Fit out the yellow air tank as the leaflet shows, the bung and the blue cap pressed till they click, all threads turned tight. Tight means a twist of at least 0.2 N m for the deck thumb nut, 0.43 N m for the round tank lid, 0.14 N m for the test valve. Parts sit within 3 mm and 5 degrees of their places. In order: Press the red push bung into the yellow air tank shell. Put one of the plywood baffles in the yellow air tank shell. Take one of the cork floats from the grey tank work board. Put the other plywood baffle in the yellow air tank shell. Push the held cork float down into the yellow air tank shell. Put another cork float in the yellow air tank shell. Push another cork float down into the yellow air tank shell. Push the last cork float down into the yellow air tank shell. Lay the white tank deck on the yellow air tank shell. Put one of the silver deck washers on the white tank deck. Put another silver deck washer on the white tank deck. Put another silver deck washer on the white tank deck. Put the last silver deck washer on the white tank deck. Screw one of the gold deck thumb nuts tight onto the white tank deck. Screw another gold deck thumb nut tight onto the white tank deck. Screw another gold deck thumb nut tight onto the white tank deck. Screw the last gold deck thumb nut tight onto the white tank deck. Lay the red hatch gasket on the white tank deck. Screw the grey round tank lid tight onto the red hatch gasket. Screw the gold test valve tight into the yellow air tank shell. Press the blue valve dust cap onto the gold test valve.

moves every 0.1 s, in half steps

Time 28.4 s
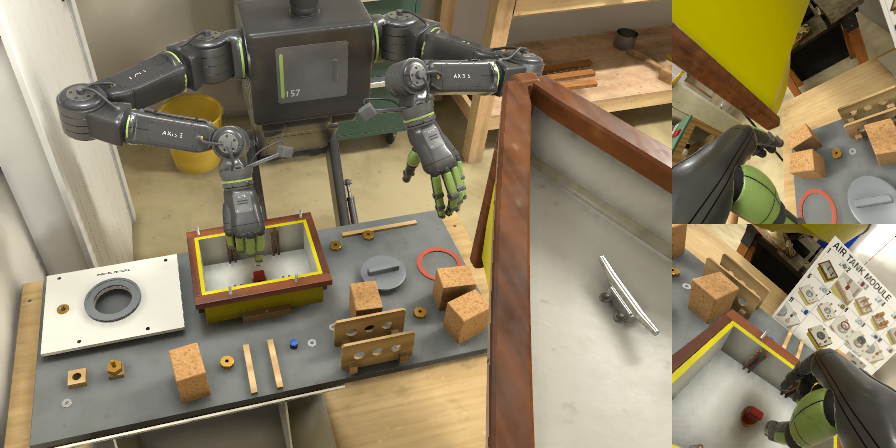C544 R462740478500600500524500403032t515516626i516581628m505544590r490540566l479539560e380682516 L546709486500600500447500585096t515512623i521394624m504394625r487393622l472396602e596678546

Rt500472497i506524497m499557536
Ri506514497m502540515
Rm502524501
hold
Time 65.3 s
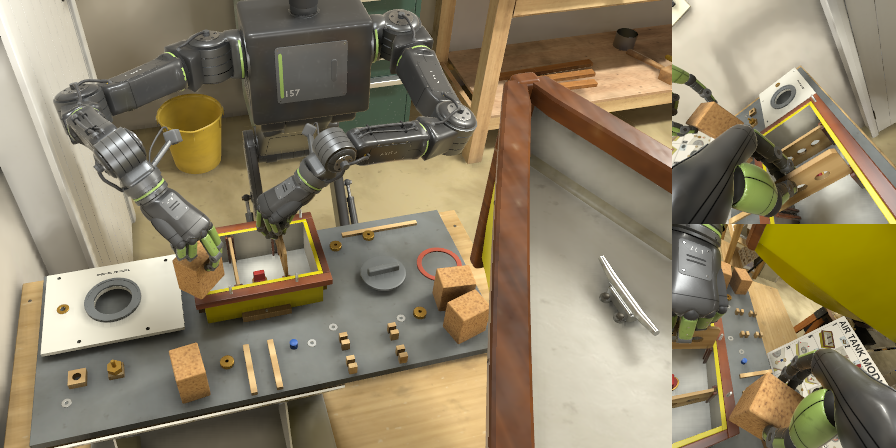C544 R441709446500600500587500451048t515515624i524578625m506578626r490543556l478542550e381681516 L474729481496600502596504529000t515462624i524448626m506447625r490457556l478458551e561697525

L502508503
L502508503
hold
L501500502
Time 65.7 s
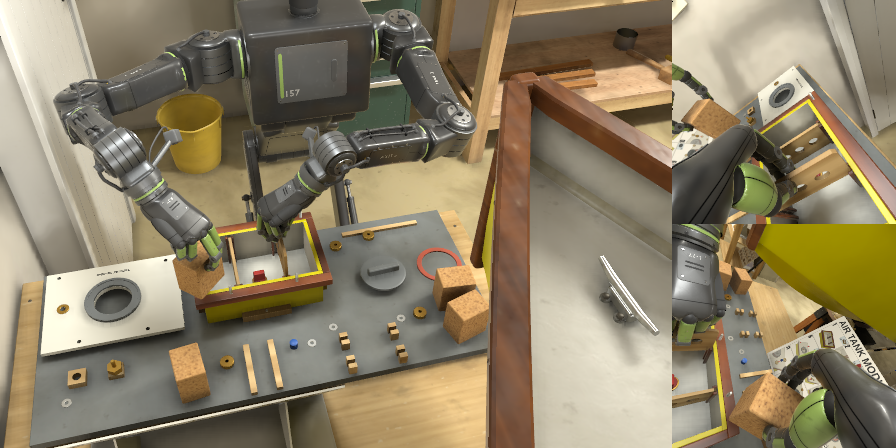C544 R441709446500600500587500451048t515515624i524578625m506578626r490543556l478542550e381681516 L474731482496600502596504529000t515462624i524448626m506447625r490457556l478458551e561698526

hold
hold
L502510503
L502526503
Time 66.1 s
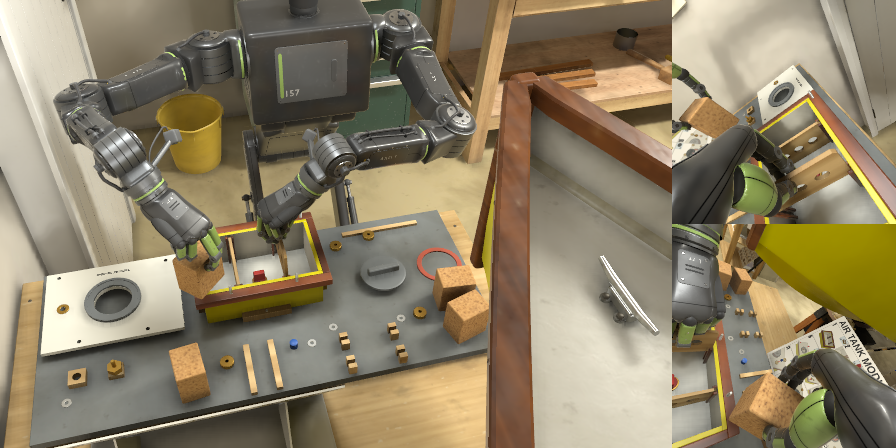C544 R441709446500600500587500451048t515515624i524578625m506578626r490543556l478542550e381681516 L474733481496600502596504529000t515462624i524448626m506447625r490457556l478458551e561699526

L502540503
L501546502
L501542502
L501536504
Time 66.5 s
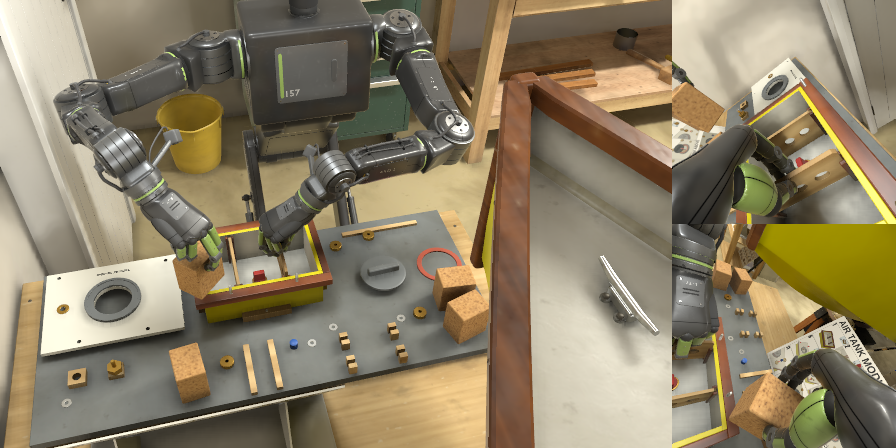C544 R441709446500600500587500451048t515515624i524578625m506578626r490543556l478542550e381681516 L474743481496600502596504529000t515462624i524448626m506447625r490457556l478458551e561704527

L502526503498500501500
L502518503
L501510502
L500508503t506464481i493522488m499516490
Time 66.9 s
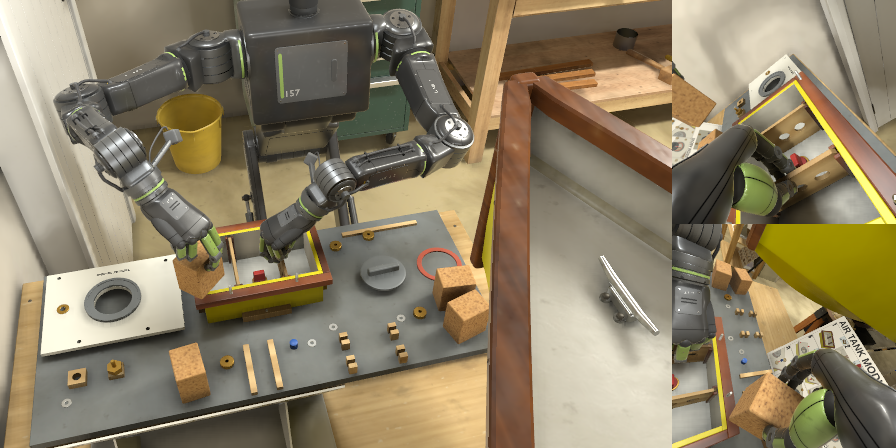C544 R441709446500600500587500451048t515515624i524578625m506578626r490543556l478542550e381681516 L474747481495600501596504529000t515462624i524448626m506447625r490457556l478458551e562707528

Lt502487495i498508497m500506497
Lt500501500i500499500m500499500
Lt500503500i500497500m500497500
Lt500504500i500495500m500495500
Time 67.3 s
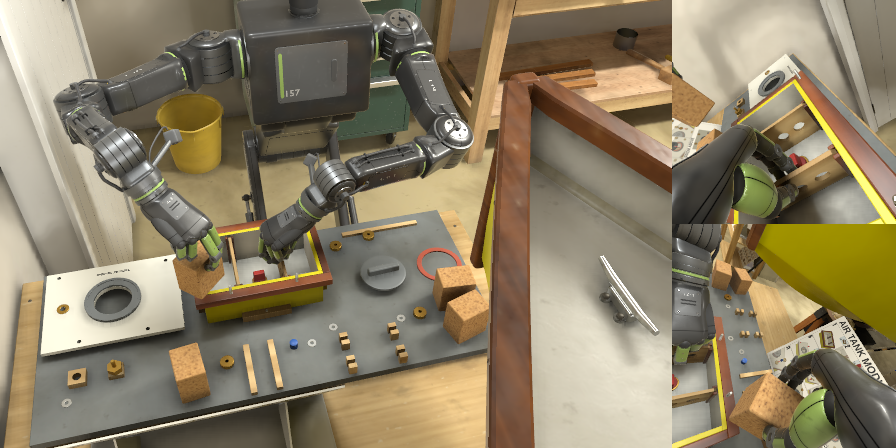C544 R441709446500600500587500451048t515515624i524578625m506578626r490543556l478542550e381681516 L474747482495600501596504529005t515465624i525446626m506444625r490457556l478458551e562708528

Lt500511500i501485499m500487500r500501502l501501504
Li499487499m500490500r500502506l500501503
Lt500505500i499492499r500501504l501502505
Li499499500l500501503
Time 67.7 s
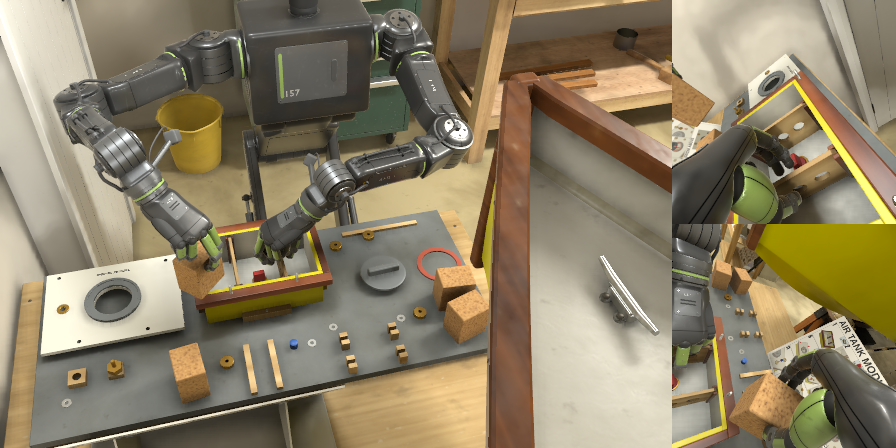C544 R441709446500600500587500451048t515515624i524578625m506578626r490543556l478542550e381681516 L474747482495600501596504529026t515474624i524433625m506434625r490459561l478460555e561708528

Lt500498500r500500502
Ll500500502
L502486503r500500502
L502474503r500500502l501500502
Rt500520496 L501462502r500500502l501500502
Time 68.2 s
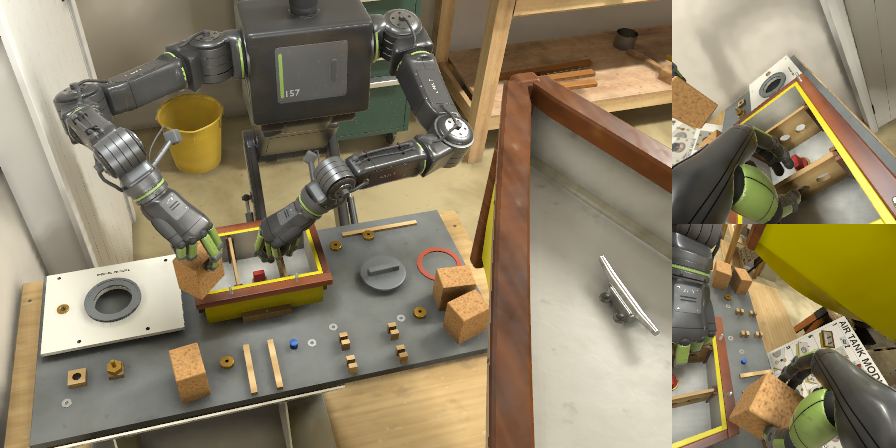C544 R441709446500600500587500451048t515515624i524578625m506578626r490543556l478542550e381681516 L474745482495600501596504529024t515472624i524434625m506434625r490459563l478461558e562707527

L501458502r500500502
L502458503
L502466503r500501501
L501478502
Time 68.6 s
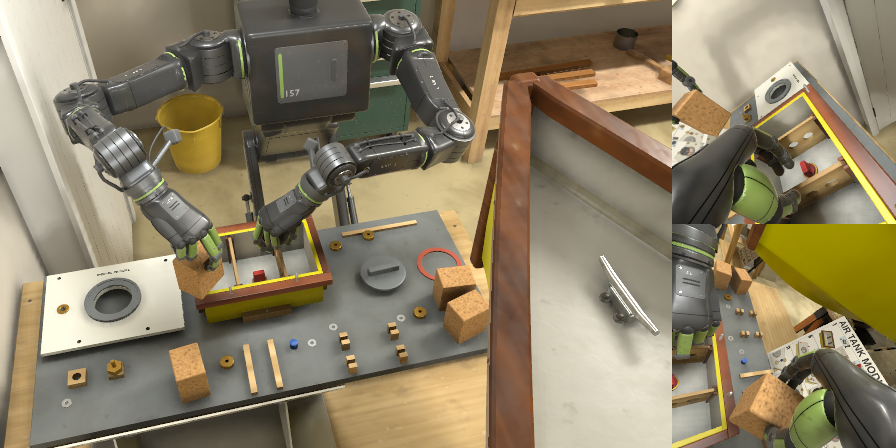C544 R441709446500600500587500451048t515515624i524578625m506578626r490543556l478542550e381681516 L474737482495600501596504529024t515472624i524434625m506434625r490459565l479461559e562703526

hold
hold
hold
R504496519500492500500 L523490501
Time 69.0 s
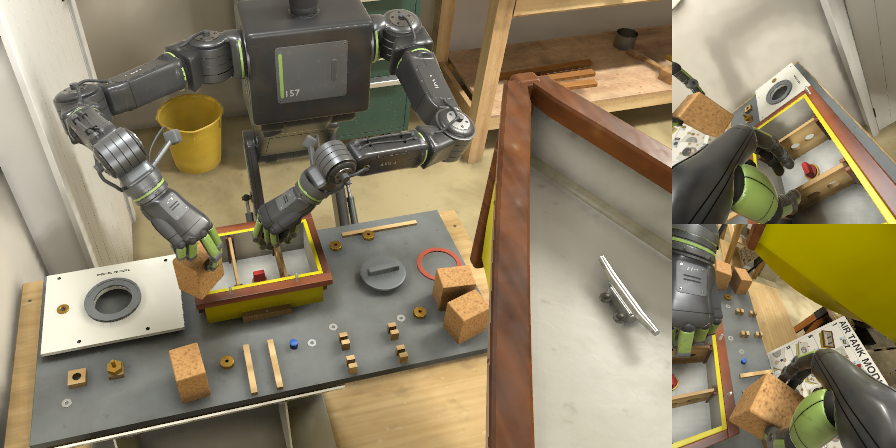C544 R441709446500600500588500452048t515515624i524578625m506578626r490543556l478542550e381681516 L474736481495600501596504528024t515472624i524434625m506434625r490460566l479461559e561702526

R507496534500482500500 L547478497
R510498542500466500500 L568466492
R509500545500452500500 L581460490e545478512
R509506545500444500500 L582462489
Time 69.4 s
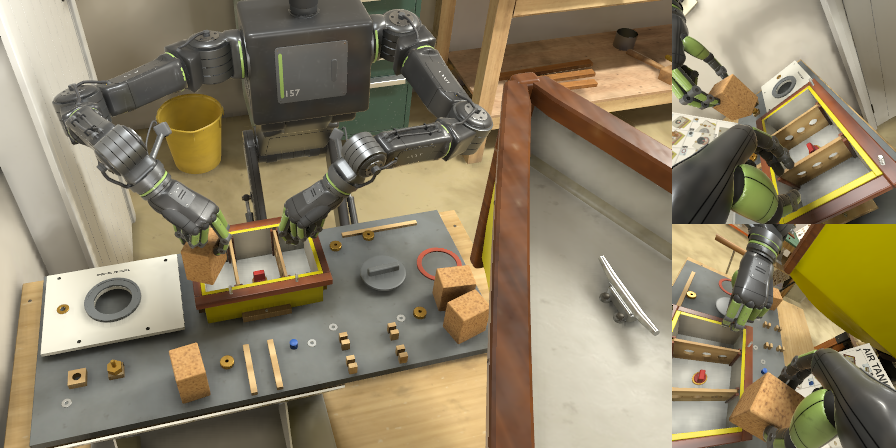C544 R442709455500600500598500478048t514515624i524578625m506578626r490543556l478542550e380682517 L490729479495600501596504529024t515472624i524434625m506434625r490460566l479461559e570700529

R508512543500440500500 L574464490
R505518535500446500500t502520497 L556472493
R504520527500454500500 L540478494
R505520521501466502500 L523488498
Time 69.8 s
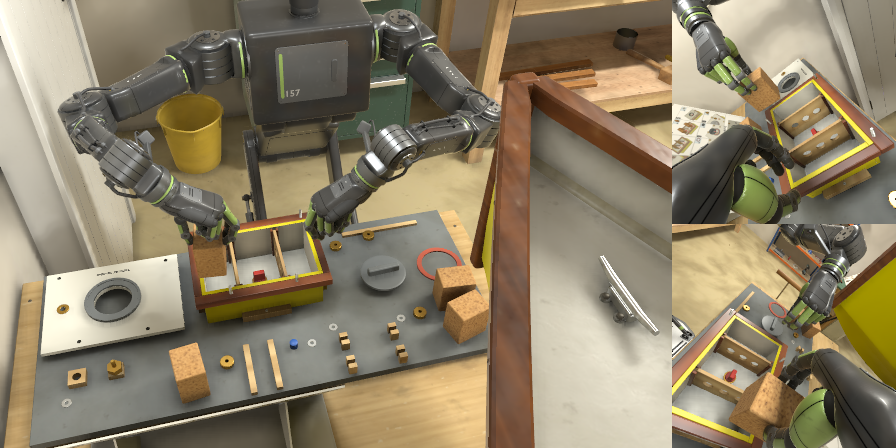C544 R443714461500600499599500517048t515515624i524578625m506578626r490543556l478542550e382685515 L501724477495600501596504529024t515472624i524434625m506434625r490460566l479461559e577697532

R505518518501478502500e507504495
R503518518500488500500e498502501
R503516518500496500500
R502510513
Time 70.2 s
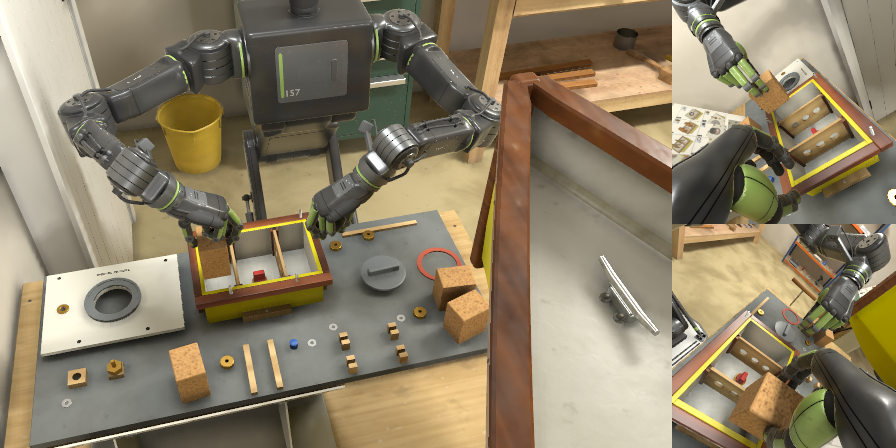C544 R444718464500600500597500524048t515515624i524578625m506578626r490543556l478542550e382686515 L501724477495600501596504529024t515472624i524434625m506434625r490460566l479461559e577697532

hold
hold
hold
R504500502
R503504500
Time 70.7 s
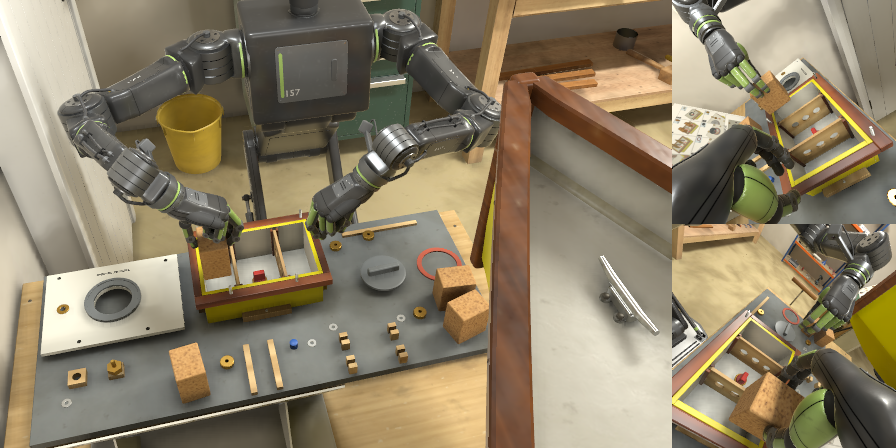C544 R444719464500600500597500524048t515515624i524578625m506578626r490543556l478542550e381686515 L501724477495600501596504529024t515472624i524434625m506434625r490460566l479461559e577697532

R501508502
R502508503
R502508503
R501508502
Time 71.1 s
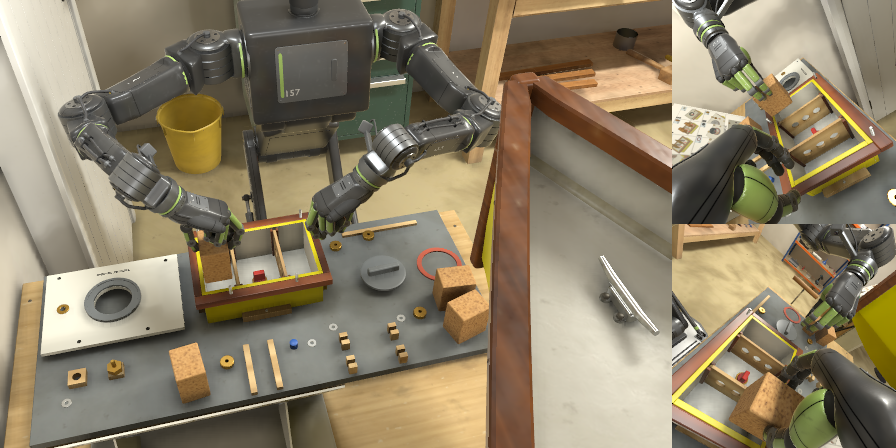C544 R444721464500600500597500524048t515515624i524578625m506578626r490543556l478542550e381687515 L501724477495600501596504529024t515472624i524434625m506434625r490460566l479461559e577697532

R501508502
R501508502
R502508503
R502508503500498500500
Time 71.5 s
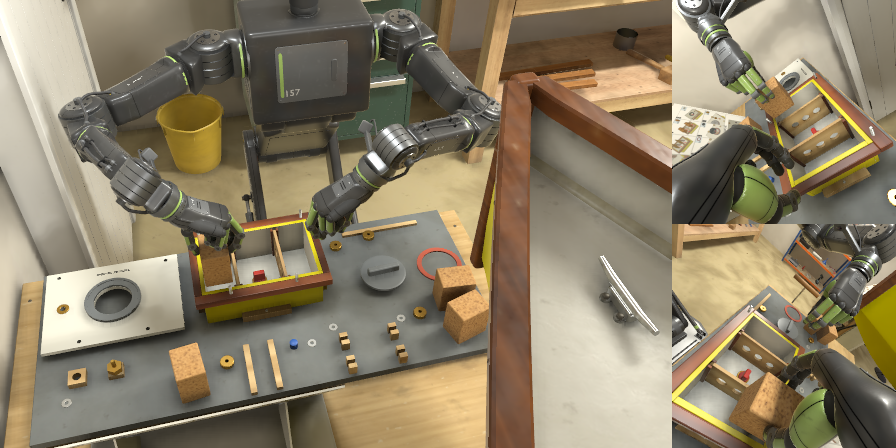C544 R444724464500600500597500524048t515515624i524578625m506578626r490543556l478542550e381688515 L501724477495600501596504529024t515472624i524434625m506434625r490460566l479461559e577697532

R502508503
R501508502
R501508502
R501506502
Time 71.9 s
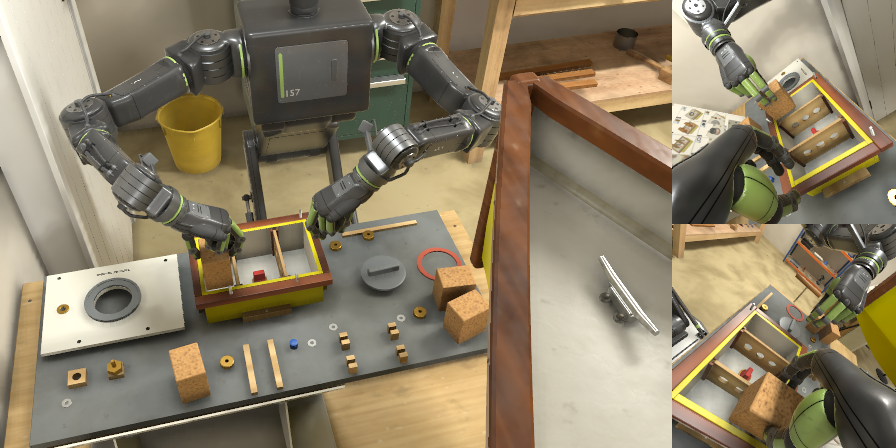C544 R444726464500600500597500525048t515515624i524578625m506578626r490543556l478542550e381689515 L501724477495600501596504529024t515472624i524434625m506434625r490460566l479461559e577697532

R502506503
R502508503
R502508503
R501506502
